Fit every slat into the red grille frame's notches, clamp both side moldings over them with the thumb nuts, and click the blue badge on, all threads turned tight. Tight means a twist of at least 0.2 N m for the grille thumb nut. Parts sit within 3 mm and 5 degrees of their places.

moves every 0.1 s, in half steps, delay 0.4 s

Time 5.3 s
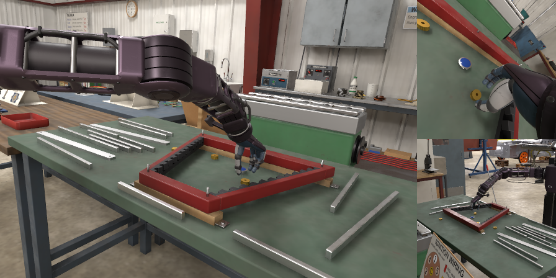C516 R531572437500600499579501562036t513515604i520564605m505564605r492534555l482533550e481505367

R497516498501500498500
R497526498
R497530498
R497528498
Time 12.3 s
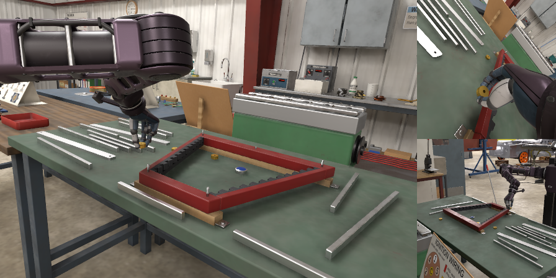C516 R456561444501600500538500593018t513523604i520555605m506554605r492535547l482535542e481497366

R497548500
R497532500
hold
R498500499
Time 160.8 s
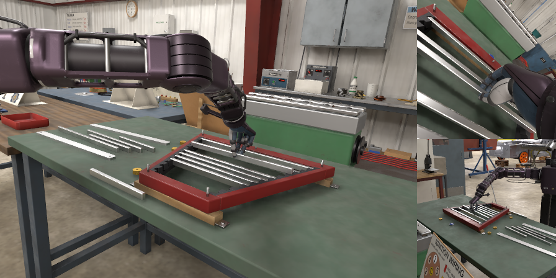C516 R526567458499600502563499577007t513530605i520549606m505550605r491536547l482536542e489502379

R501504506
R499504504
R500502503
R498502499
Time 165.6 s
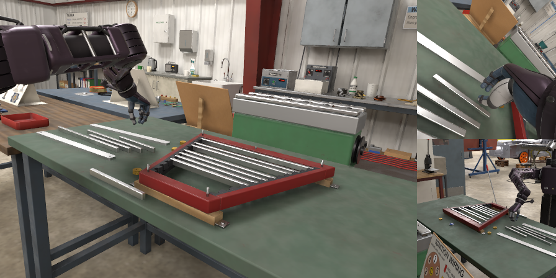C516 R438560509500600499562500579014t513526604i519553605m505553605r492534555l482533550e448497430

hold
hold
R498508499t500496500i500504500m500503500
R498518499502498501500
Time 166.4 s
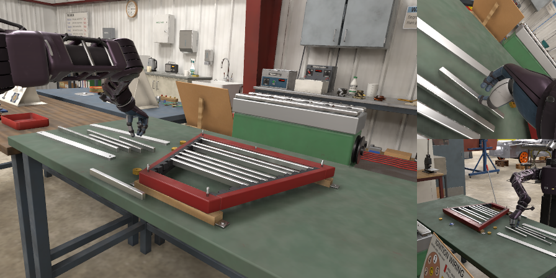C516 R437572510500600500561500579017t512524604i519554605m505555605r492534555l482533550e446504431

R498512499
hold
hold
hold
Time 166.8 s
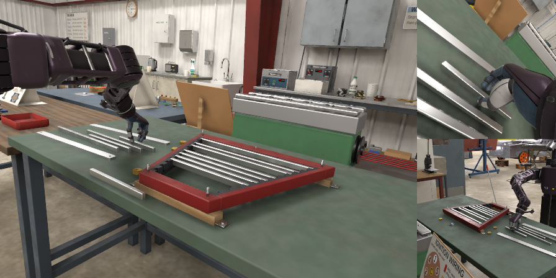C516 R438577510500600500561500579022t512522604i519557605m505556605r492534555l482533550e446508431

hold
hold
hold
R498500499
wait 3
Rt500504500i500496500m500495500
hold
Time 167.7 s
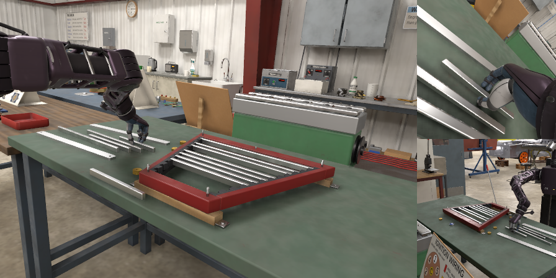C516 R438579510500600500561500579022t512522604i519557605m505556605r492534555l482533550e446510431

Ri500495500
Rt500503500i500495500m500495500
Ri500495500m500495500
Rt500503501i500495500m500495500
Rt500499501i500495500m500500499
Rt500501499i500499499m500499499
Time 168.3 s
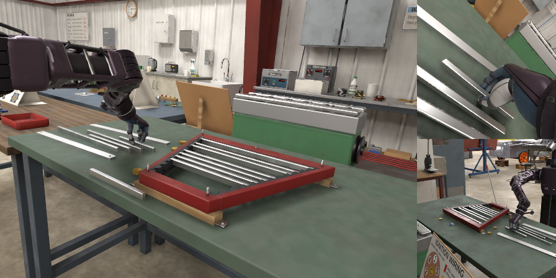C516 R438579510500600500561500579014t513525604i520553605m505552605r492534555l482533550e446510431

Rt501508497i499497498m500496498r500500499l501500499
Rt501514495i499495498m499493498r500500497l501500498
R498498499t502515495i499494498m499493497
R498494499l501500498
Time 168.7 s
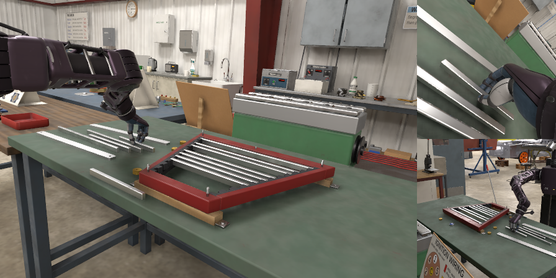C516 R438579510500600500561500579010t512526605i520548606m505548606r492534555l482533550e446510431

R498488499i499493498m500493497r500500498l500500498
R498476499t501514496r500500498
R498458499r500500498l500500498
R498436499
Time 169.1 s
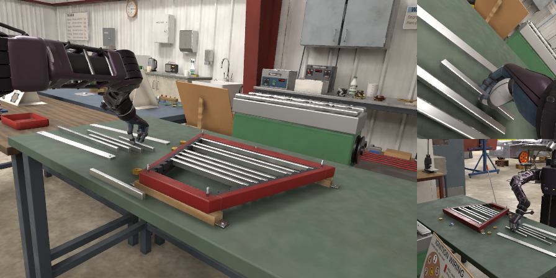C516 R438579510500600500561500579007t513527604i520548605m505548605r492534553l482533548e446510431

R498420499r500500498l500501498
R497416498
R497428498e505454493
R498448499r500501498l500501498
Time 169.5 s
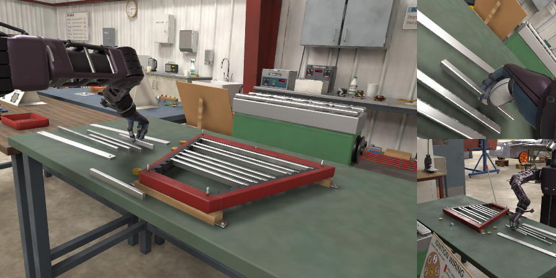C516 R438574510500600500561500579007t513528604i520548606m506548605r492534551l482533546e447508431

R498468499
hold
hold
Rr499501499
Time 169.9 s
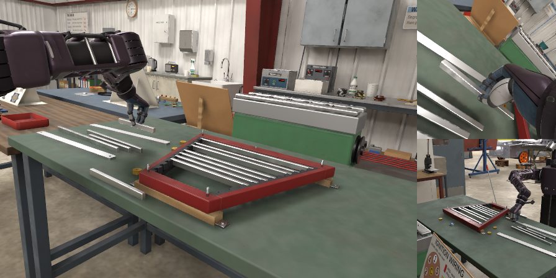C516 R438559510500600501561500579007t513528604i520548606m506548605r492534549l482534545e449499429

hold
B500500499
B498500492
B494500480
B490500465
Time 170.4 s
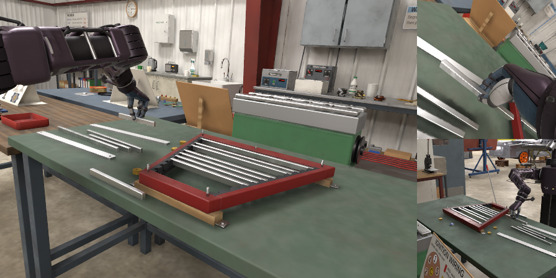C516 R438555510500600500561500579007t513528604i520548606m506548605r492535547l482535543e450496429

B487501451
B484501440
B481501432
B479501426
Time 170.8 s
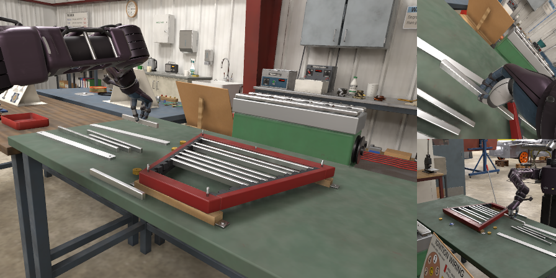C516 R443555506500600500564500577007t513528604i520548606m506548605r491536547l482535543e451496426

R497496498 B480502425
B480502426
B481501431
B483501439
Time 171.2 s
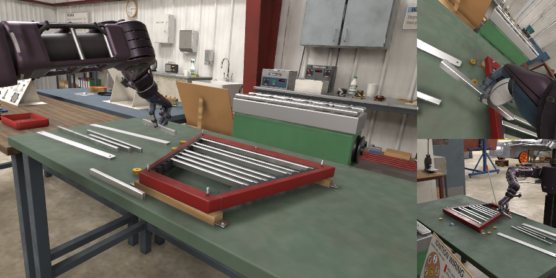C516 R465555484500600500577500564007t513528604i520548606m506548605r491536547l482535543e458496405

B486501450
B490500464
B495500479
hold
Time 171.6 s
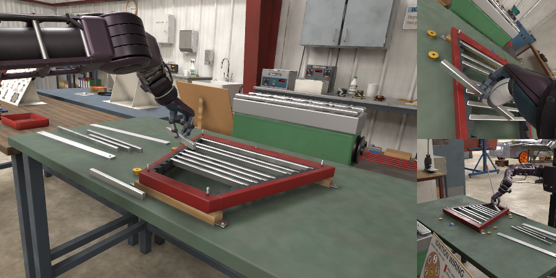C516 R485555454500600500588500547007t513528604i520548606m506548605r491536547l482535543e462496379

hold
hold
hold
hold
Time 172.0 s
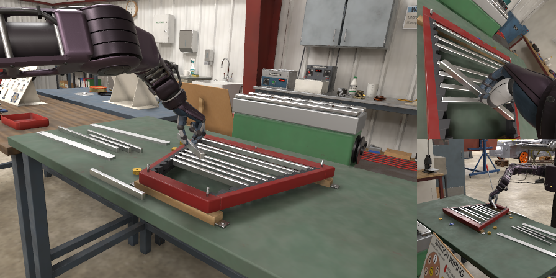C516 R491555439500600501592500539007t513528604i520548606m506548605r491536547l482535543e461496364

R498498489500494500500
R499498477500488500500
R498498457500478500500
R498498440500470500500m499492496r500501500
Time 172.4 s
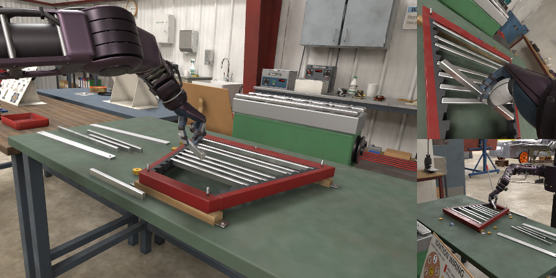C516 R491555440500600500592500539007t513528604i520548606m506548605r491536547l482535543e461496364

R499496428500462500500
R500498427500460500500
R499502428500462500500
R497504434499464502500e517498417
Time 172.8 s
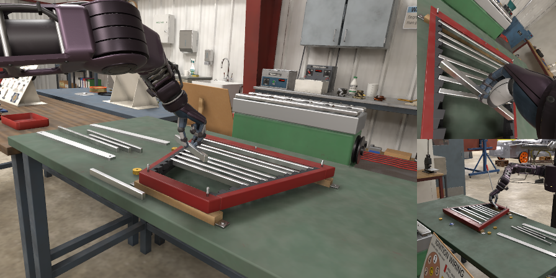C516 R491555434500600500587500549007t513528604i520548606m506548605r491536547l482535543e465495358

R497512444499470502500e510500436
R498520457498476499500
R498532474498486499500
R499534492
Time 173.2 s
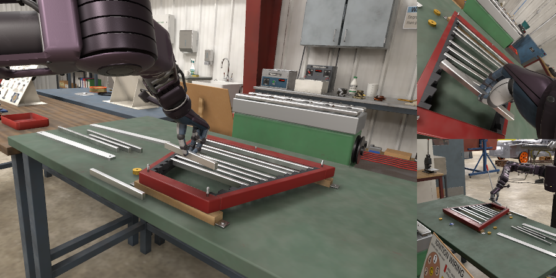C516 R492555419501600501571499570007t513528604i520548606m505547605r491536547l482535543e471494339

R498524499499500502500
hold
hold
hold
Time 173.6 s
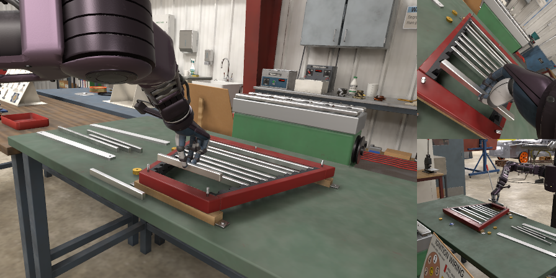C516 R492561412501600500560500580007t513528604i520548606m505547605r491536547l482535543e473495329

hold
R499506502502498501500
R500514503502496501500
R502518501
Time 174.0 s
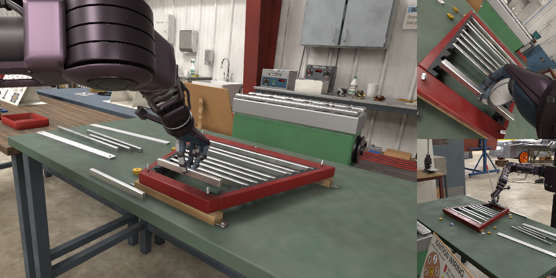C516 R492563411500600500560500580007t513528604i520548606m505547605r491536547l482535543e473497329

R498516499
R493510495
R492502494
R491498491
R490498493
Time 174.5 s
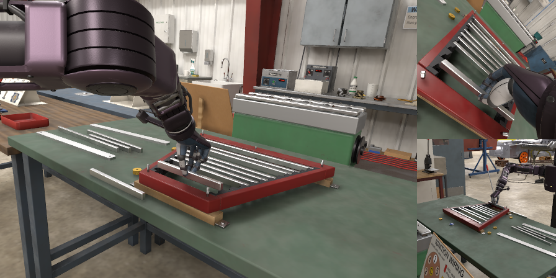C516 R492565412499600500559500581007t513528604i520548606m505547605r491536547l482535543e473499329

R490498498
R488498504
R487500505
R487500505
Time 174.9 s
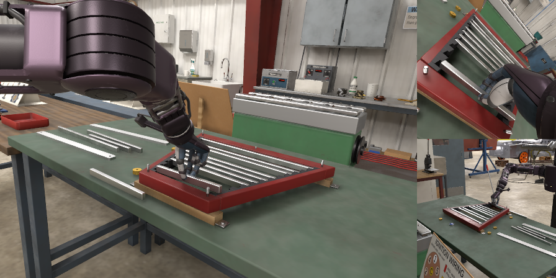C516 R492567411499600500559500581007t513528604i520548606m505547605r491536547l482535543e474500328

R493502507
R498504506
R500506507
R501506506
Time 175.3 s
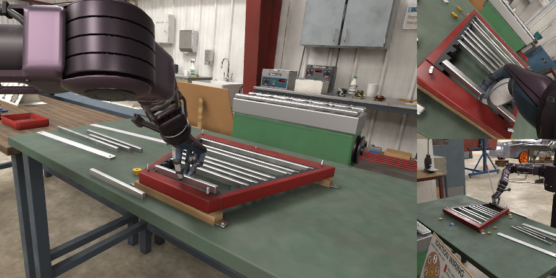C516 R490567411499600500559500581007t513528604i520548606m505547605r491536547l482535543e474500328

R501504506
hold
R497498500
R497498498
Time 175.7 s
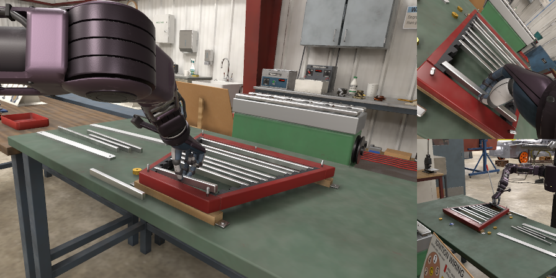C516 R490568412499600500559500581007t513527604i520548606m505547605r491536547l482535543e474501329

hold
hold
R498498499t501510497i499495498m500495498
Rt500504499i500498499m500498499
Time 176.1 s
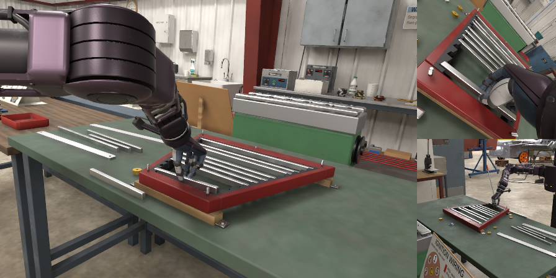C516 R490569412499600500559500581007t512527604i520547606m505547605r491536547l482535543e474501330

Rt500499500i500501500m500501500
Rt500497500i500503500m500503500
Rt500496500i500503500m500503500
hold
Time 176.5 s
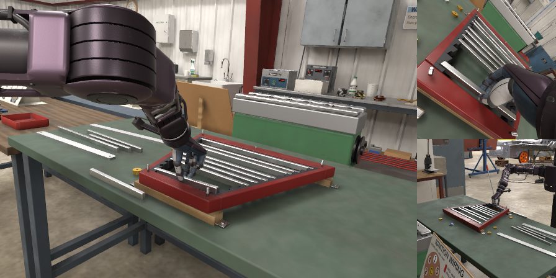C516 R490569412499600500559500581007t513527604i520547606m505547605r491536547l482535543e474501329

hold
Rt499496501
Rt499495501
R497498498
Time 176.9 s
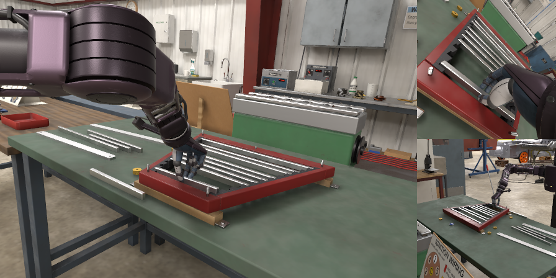C516 R490569412499600500559500581011t513526604i520551606m505550605r491536547l482535543e474501329

R497494498t499494501
R497480498e499484494
R493464500t499493501e498472496
R477442506501500498500t500499500i500502500m500501500r500500501l500500501
R455434512500500497500t501504500m500502500r500500503l501498502
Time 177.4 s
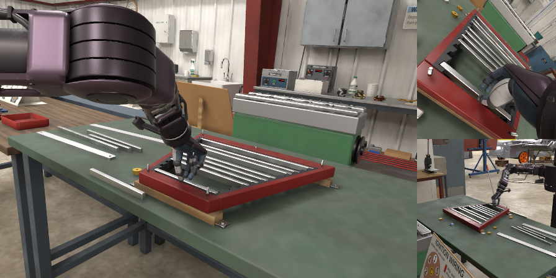C516 R490568412499600500559500581012t513526604i520551606m505551605r491536547l482535543e474501329

R426448519r500499503l500498504
R401472526r500498506l500499503
R387490529500502500500l500500502
R385498529r500500503l501500501e489486554
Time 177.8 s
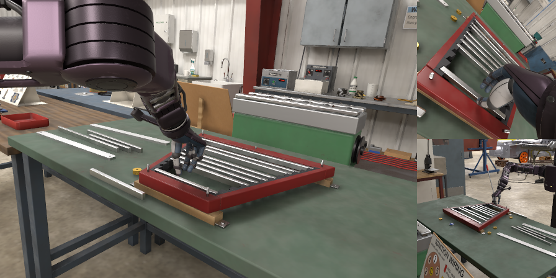C516 R489562412499600501559500581018t512520605i520552606m505551605r491536547l482535543e473496328

R387504529r500500502l501500501
R393508528l500500501
R409520522l500500501
R434532515l500500501
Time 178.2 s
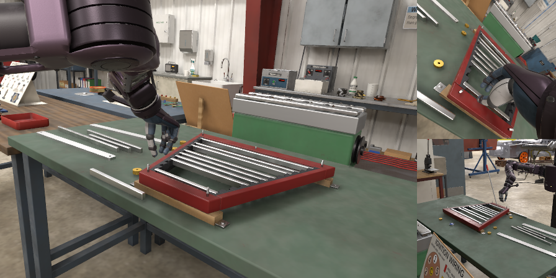C516 R471555416501600500559499580015t513525605i520553606m505553605r491534553l481533547e472492334

R460548509l500500501
R481558503l500500501e496536524
R494554501r500499501l500500501e498532513
R497542500l501500501
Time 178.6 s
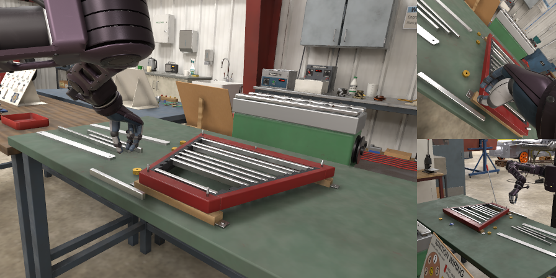C516 R450557422501600500560499580015t513525605i520553606m505553605r491534555l482533548e469492347

R497524500
R497510500
hold
hold
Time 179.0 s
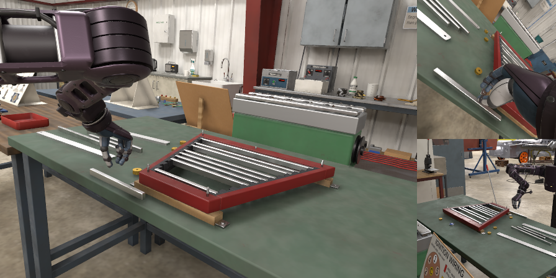C516 R445567423501600500560499580015t513525605i520553606m505553605r491534555l482533549e468499352

hold
R497506500t500497500i500503500m500504500
R497516500
R497524500
